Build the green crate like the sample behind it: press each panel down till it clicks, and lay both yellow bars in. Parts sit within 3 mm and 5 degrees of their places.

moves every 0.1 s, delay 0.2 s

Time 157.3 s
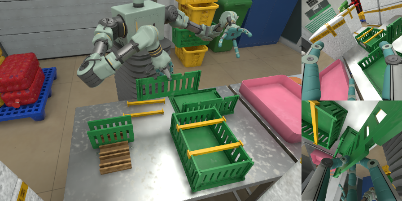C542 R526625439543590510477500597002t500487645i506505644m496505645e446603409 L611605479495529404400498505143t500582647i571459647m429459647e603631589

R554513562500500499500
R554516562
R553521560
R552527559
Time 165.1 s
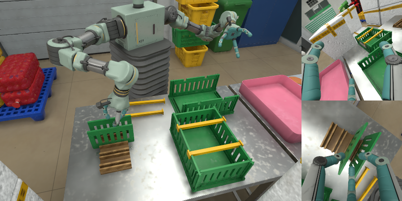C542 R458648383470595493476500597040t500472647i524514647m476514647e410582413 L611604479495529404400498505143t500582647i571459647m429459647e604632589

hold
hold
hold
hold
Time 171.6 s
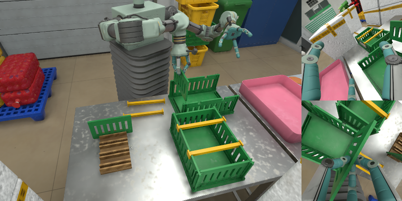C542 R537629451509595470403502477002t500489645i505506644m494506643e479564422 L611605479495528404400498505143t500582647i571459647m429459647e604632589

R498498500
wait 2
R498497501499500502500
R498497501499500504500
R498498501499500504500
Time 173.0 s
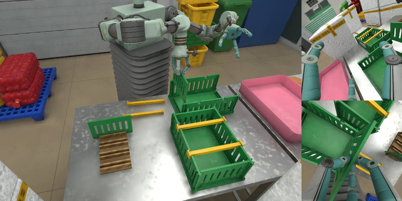C542 R537632451505595469403498477002t500488645i505505644m494506643e481565423 L611604479495528404400498505143t500582647i571459647m429459647e604632589

R498507501
hold
hold
Rt500535471i481472476m520473477
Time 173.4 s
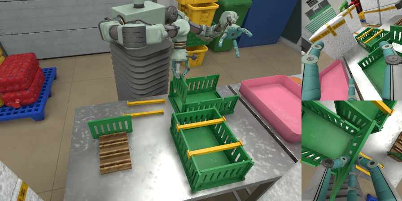C542 R537637451505595469403498477002t500488645i505505644m494506643e482569422 L611605479495528404400498505143t500582647i571459647m429459647e604632589

hold
R499504500
R499513501499499500500
R499525501
R499536501
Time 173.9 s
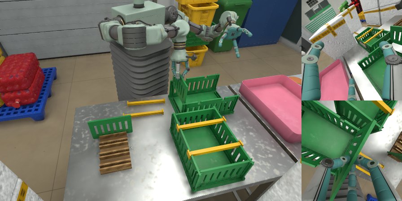C542 R537637451505595469403498477002t500488645i505505644m494505644e482570422 L611604479495528404400498505143t500582647i571459647m429459647e604632589

R499542500499500500500
R499544500
R499540501
R498533501
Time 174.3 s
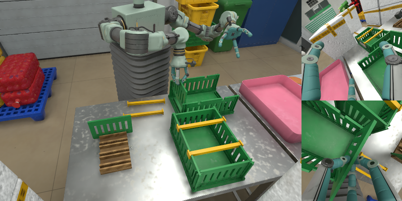C542 R537649451505595468403497477002t500488645i505505644m494505644e485578422 L611605479495528404400498505143t500582647i571459647m429459647e604632589

R498525501
R498519500
R499516500t500536470m519474477
R499515500
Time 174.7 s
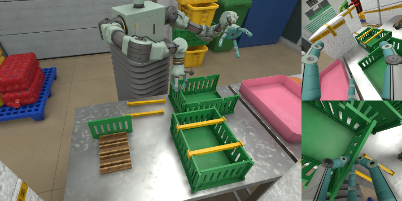C542 R537660451505595468403497477002t500488645i505505644m494505644e486585422 L611604479495528404400498505143t500582647i571459647m429459647e604632589

R499515501
R498514501
R498515501
R499515501t500532477i468479465m531480467
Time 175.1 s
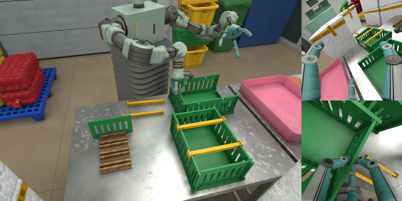C542 R537664451505594468403498477002t500488645i505505644m494506643e487587422 L611604479495528404400498505143t500582647i571459647m429459647e604632589

hold
hold
hold
Rm530478468
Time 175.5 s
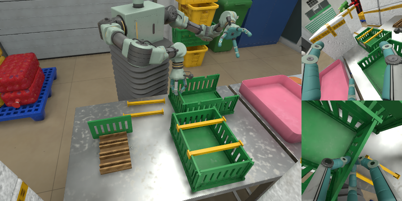C542 R537665451506594467403498477002t500490644i505507644m495507643e487588422 L611604479495528404400498505143t500582647i571459647m429459647e604632589

R497513500t500524485i474481476m524482478
R497509500t500509496i490493494m509493494
R497505500t500499500i500500501m500500501
R497502500t500498500i501501500m499501500
R497499500t500497500i502501500m498501500
R497494500t500496500i503501499m497501499
R497491501t500485501i513505501m487504501
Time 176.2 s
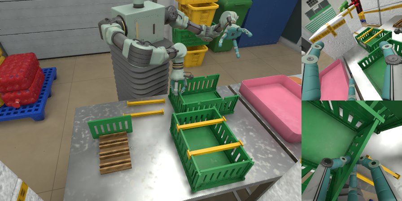C542 R537666451505595468403498477008t500488644i507509645m493509644e487588422 L612605479495529404400498505143t500582647i571459647m429459647e604632589

R497484503t500485502i514504502m486504503
R497475504t500491502i512504502m487504503
R495468504500501500500t500497501i507502501
R491464501500504500500m496501501
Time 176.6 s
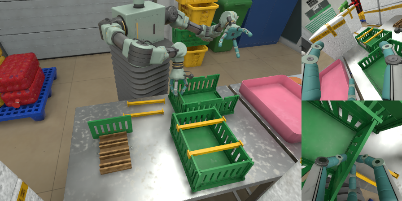C542 R537663451505595468403498477032t500473646i518513646m482513645e487585422 L611604479495528404400498505143t500582647i571459647m429459647e604632589

R482465495499510500500i502500500
R473467487498517499500
R460472477498524499500i501500500e468484487
R450476469497529500500e459489483
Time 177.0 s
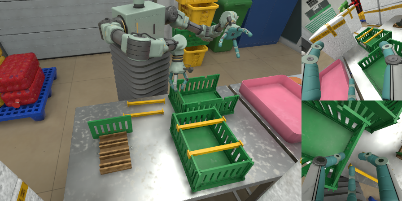C542 R533652451503594467402498483039t500472646i523514646m477514647e483577421 L611604479495528404400498505143t500582647i571459647m429459647e604632589

R443483463497532500500
R441488460496534501500
R439492459496535501500
R438494459496535501500
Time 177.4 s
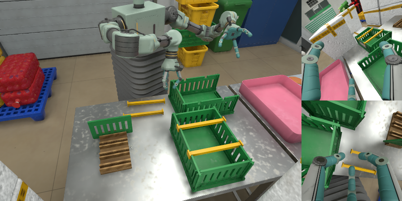C542 R518645440494593465401498514039t500472646i524514646m476514647e468574415 L611604479495528404400498505143t500582647i571459647m429459647e604632589

R438495458496535501500
R438494458497535502500
R439494458497536502500
R440493458497536502500
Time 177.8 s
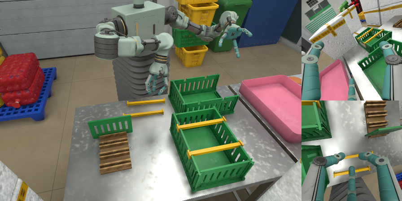C542 R499643426479592467414499551039t500472646i524514646m476514647e449573411 L611604479495528404400498505143t500582647i571459647m429459647e604632589

R441494458497536503500
R441496459497535503500
R442501461497533503500
R444506464498530503500
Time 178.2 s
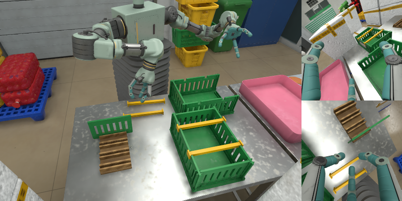C542 R479641413465590475441499581039t500472646i524514646m476514647e431573410 L611604479495528404400498505143t500582647i571459647m429459647e604632589

R451512471498524503500
R460517478499518502500
R470522486499511501500
R479523492
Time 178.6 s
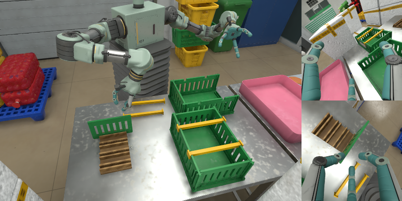C542 R462644401456589487470500595039t500472646i524514646m476514647e418576412 L611604479495528404400498505143t500582647i571459647m429459647e604632589

R487517497
hold
hold
hold
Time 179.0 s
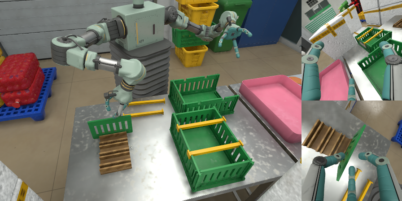C542 R456650398455588489477500597039t500472646i524514646m476514647e414580412 L611604479495529404400498505143t500582647i571459647m429459647e604632589

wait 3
R500499501
hold
hold
R495507500t500505500i496497500m504497500
R490516499
R486523499500500501500t500505500m504497500
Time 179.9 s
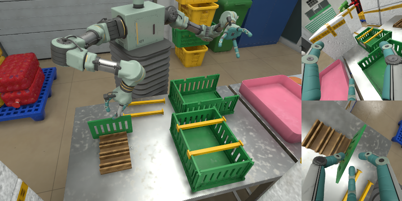C542 R456651398455588489477500597039t500472646i524514646m477514647e414580412 L611604479495529404400498505143t500582647i571459647m429459647e604632589

R485525499t500505500i496498500m505497500
R487522499t500505500i496498500
R490517499t500505500i496498500m505498500
R493510500t500505500i496498500m505497500
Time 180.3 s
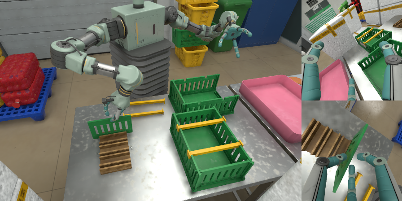C542 R452658398454588489477500597027t500479646i519511646m482510647e412585412 L611604479495529404400498505143t500582647i571459647m429459647e604632589

Rt500505500i496498500m505497500
R498501501t500505500i496498500m505497500
Rt500505500i496497500m505497500
Rt500499500i496497500m500500499
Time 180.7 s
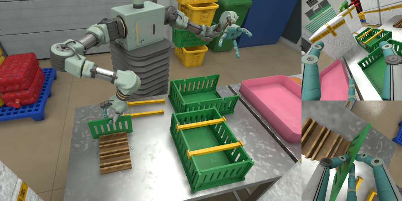C542 R450662397454588489477500597015t500485647i515509647m487508647e411586413 L611604479495529404400498505143t500582647i571459647m429459647e604632589

Ri495497500
Ri495497499
Ri495496500
Ri495496499
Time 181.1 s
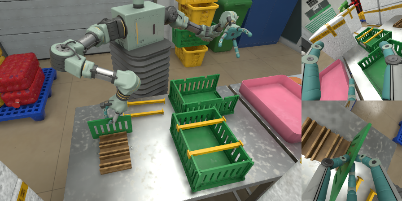C542 R450662397454588489477500597012t500485647i511507647m488508646e411586413 L611604479495529404400498505143t500582647i571459647m429459647e604632589

Rt500514493i484490489m515491491
Rt500527483i471482473m530483476
R500497500t500535474i464478459m536479464
R500488501t500533475i467478462m531480468
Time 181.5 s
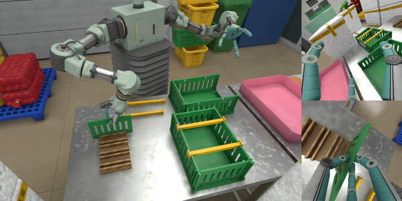C542 R450662397454588489477500597004t500486646i505505646m493505644e411586413 L611604479495529404400498505143t500582647i571459647m429459647e604632589

R500477501t500532476i467477463m532480467
R499461501t500532477
R499447501
R499436501
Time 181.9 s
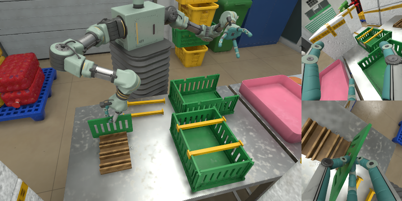C542 R450658397454588489477500597002t500488645i504505645m494506643e410583413 L611604479495529404400498505143t500582647i571459647m429459647e604632589

R500431501
R500433501
R500440502
R499452502
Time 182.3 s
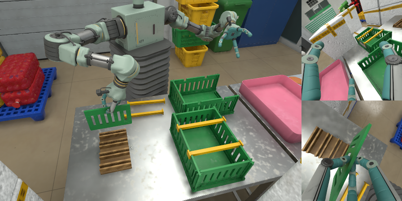C542 R450639397454588489477500597002t500488645i504505645m494506643e408571416 L611604479495528404400498505143t500582647i571459647m429459647e604632589

R499463501i468476463
R499477501
R500487501
hold
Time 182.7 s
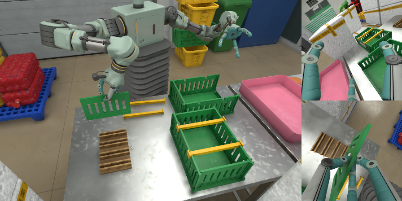C542 R450624397454588489477500597002t500488645i504505645m495505643e408563418 L611604479495529404400498505143t500582647i571459647m429459647e604632589

hold
hold
Ri469475463
B500504499
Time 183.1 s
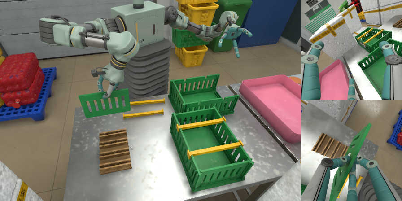C542 R450622397454588489477500597002t500488645i504505645m495505643e408562418 L611604479495529404400498505143t500582647i571459647m429459647e604632589

B500510497
B500518495
B499526493
B499533491
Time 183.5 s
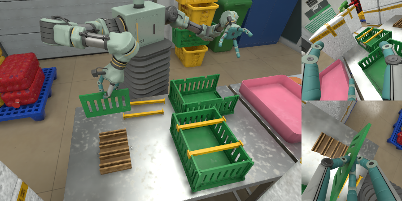C542 R451622399454588490478500597002t500488645i505505645m495505643e410562421 L613604479494529404400499506143t500582647i571459647m429459647e607632590

B499540489
B500546487
B500551485
B499555484
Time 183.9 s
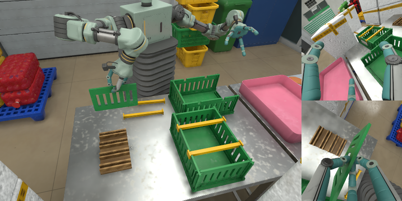C542 R460622411454588491481500598002t500488645i505505645m495505643e420562434 L625604486491529405400498509143t500582647i571459647m429459647e622632597

Rt499532477i469474463 B499560483
B500563483
B500566482
R501498501 B499567481
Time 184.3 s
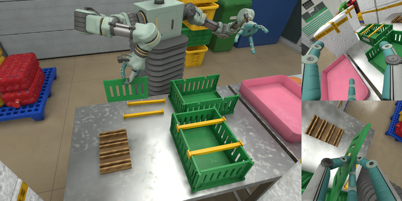C542 R474622427453588493486500599002t500488645i505505645m495505643e435562452 L642604494486529405401498514143t500582647i571459647m429459647e645632604

B499568480
B499568481
Rt499532477i470473463 B499567481
Rt499532477 B500565482
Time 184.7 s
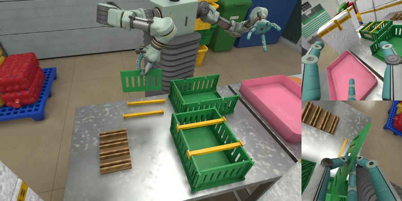C542 R491622445453588496491500600002t500488645i505505645m495505643e453563472 L663604502481529406402498520143t500582647i571459647m429459647e672632612

Rt499532477 B500563482
Rt499532477 B499559483
Rt499532477 B499555485
Rt499532477 B500550487
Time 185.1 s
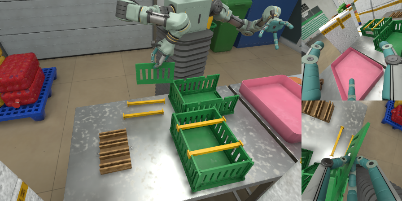C542 R508622461452588499497500600002t500488645i505505645m495505643e471563490 L683605508475528407403498525143t500582647i571459647m429459647e697632618

Rt499532477 B500544488
Rt499532477i470473464 B499537489
Rt499532477 B499531491
Rt499532477 B500524493
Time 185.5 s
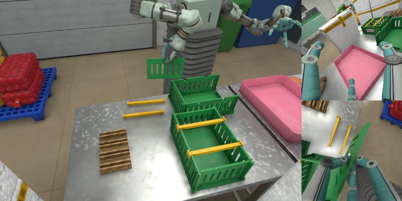C542 R521622472452588500500500600002t500488645i505505645m495505643e485563502 L697605513472528408404498529143t500582647i571459647m429459647e716632621

Rt498532477 B500517495
Rt498532477 B500510497
Rt498532477
Rt498532477
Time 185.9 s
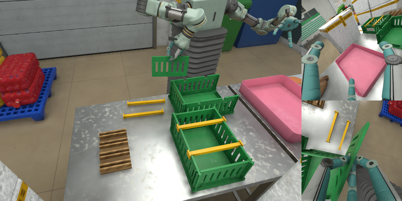C542 R526622476452588501502500600002t500488645i505505645m495505643e491563507 L703605514470528409405498530143t500582647i571459647m429459647e723632622

Rt498532477
Rt498532476i471473464
Rt498532476
Rt498532477
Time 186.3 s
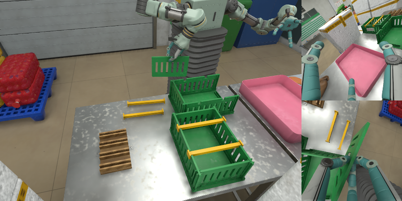C542 R525622476453588501502500600002t500488645i505504645m495505643e491562507 L702604514471529409405498530143t500582647i571459647m429459647e723632622

Rt498532477
Rt498532477
Rt498532477
Rt498532477
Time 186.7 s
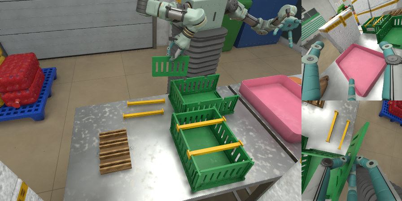C542 R526622476453588501502500600002t500488645i505504645m495505643e491562507 L703604514471528409405498530143t500582647i571459647m429459647e723632622

Rt498532477i471473465
Rt498532477
Rt498532477
R501498501t498532476
R509498500500498500500t498532476i471472465
R520498499500495500500t498532476
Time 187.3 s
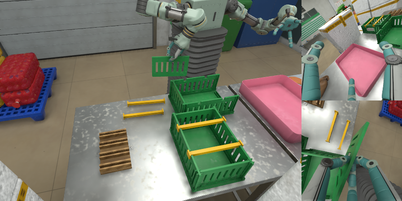C542 R526622476453588501502500600002t500488645i505504645m495505643e491562507 L703604514471529409405498530143t500582647i571459647m429459647e723632622

R531497498500488500500t498532476m530480468
R539496498500481500500t498532476
R545494498500474500500t498532476
R549493498499469500500t498532476
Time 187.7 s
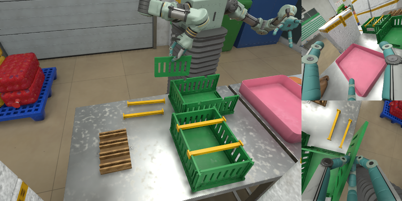C542 R532622475453588498495500600002t500487645i505504645m496505642e497561503 L702604514471529409405498530143t500582647i571459647m429459647e723632622

R551492498499466500500t498532476i471472465
R553492497499464500500t498532476
R554492497500464499500t498532476
R555492496500464499500t498532476i472472465
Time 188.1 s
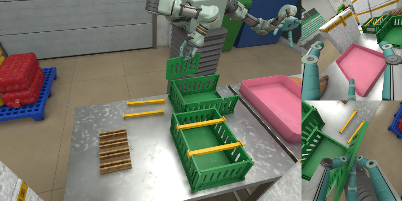C542 R548620474456588482462500592002t500487645i505504645m496505642e507558499 L703604514471529409405498530143t500582647i571459647m429459647e723632622

R555492496500464499500t498532476
R555491496500464500500t498532476
R554491496500464500500t498533476
R554490496499464500500t498533476
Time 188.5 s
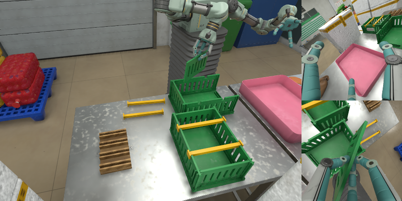C542 R566618472467588466428500570002t500487645i506504645m496505642e518555497 L703604514471529409405498530143t500582647i571459647m429459647e723632622

R553491496499465499500t498533476
R553492496500465499500t498533476
R553496495500465499500t498533476m528481470
R553501495500466499500t498533476
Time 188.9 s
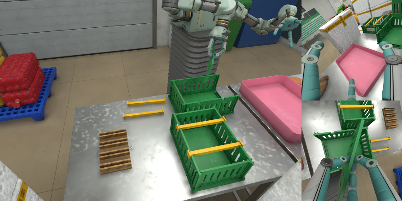C542 R585615470483588455407500536002t500487645i507503645m498505642e526554495 L703604514471528409405498530143t500582647i571459647m429459647e723632622

R548507495499469499500t498533476i468474464
R541512496499472499500t498533476
R530518497500479499500t498533476
R521523498500485499500t498533476i467475464m524480472
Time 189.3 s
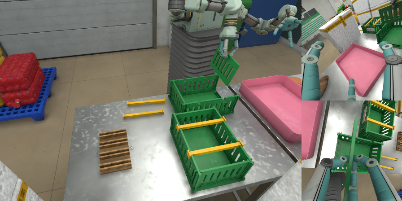C542 R602616468500588452400500500002t500487645i509502646m501506641e533557493 L703605514471528409405498530143t500582647i571459647m429459647e723632622

R511526500t498533476
R505526500t498533476
R500519501500498500500t498533476i467476464m524480471
R499511501500499500500t498532476
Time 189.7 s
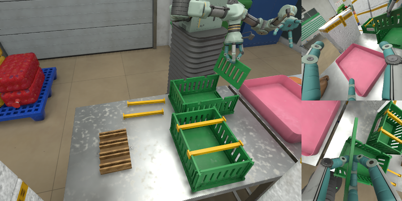C542 R610624468508588453401501484002t500487645i509502646m501506641e535563491 L703605514471528409405498530143t500582647i571459647m429459647e723632622

Rt498532476m524479471
Rt498532476
Rt498532476
Rt498532477
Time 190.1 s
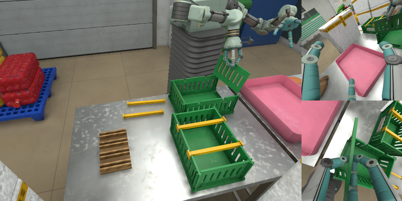C542 R610628468509588453402501483002t500487645i509502646m501506641e535565490 L703604514471528409405498530143t500582647i571459647m429459647e723632622

Rt498532477i467477465
Rt498532477
R498498501t498532477
Rt498532477m524478471
Rt499532477
R498498501t499532477i466478465m524478470
Rt499532477
Rt499532477
Rt499532477
R498496501500501499500t499532477m524477470
R498492501500504497500
R498489502500508495500
R498489502500511493500
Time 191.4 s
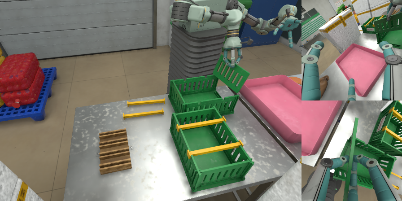C542 R610628468509588453401501483002t500487645i508502646m500506641e535565490 L703605514471528409405498530143t500582647i571459647m429459647e723632622

R498492502500513491500
R498498502500514490500
R498505503500513491500t499532477i466479466m524477469
R498509503500511492500
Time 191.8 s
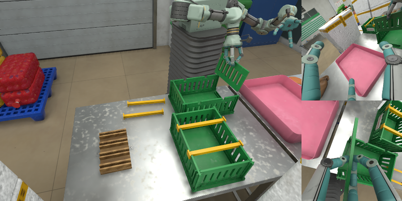C542 R610625468510587452401509495002t500487645i508502646m500506641e534565490 L703604514471528409405498530143t500582647i571459647m429459647e723632622

R498509503499508494500
R498506502
Rt499532477i465480466m524476469
R498500501500501499500
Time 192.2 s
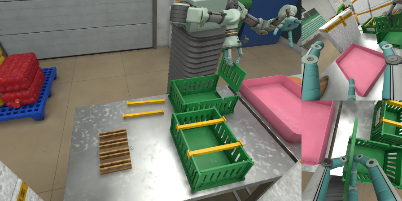C542 R610628468512586450402517507002t500487645i508502646m500506641e533568489 L703605514471528409405498530143t500582647i571459647m429459647e723632622

hold
hold
R499500501t499532477m524475468
R500502501
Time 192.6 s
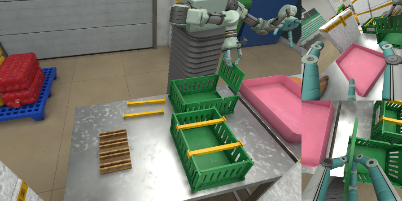C542 R609629469512586450402519508002t500487645i508502646m500506641e533569489 L703604514471528409405498530143t500582647i571459647m429459647e723632622

R500504501
R499505501
R499508501
R498511501i465481466m524475467
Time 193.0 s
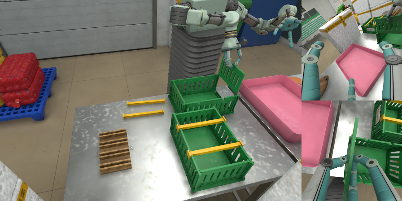C542 R610630469512586450402519508002t500487645i508502646m500505641e533569489 L703605514471528409405498530143t500582647i571459647m429459647e723632622

R498515501
R498516501
R498512501
R499507501
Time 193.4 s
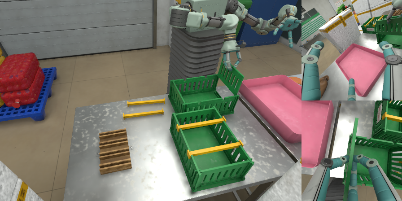C542 R610635469512586450402519508002t500487645i508502646m500505641e534572488 L703604514471528409405498530143t500582647i571459647m429459647e723632622

hold
Ri464482466m523474466
hold
hold
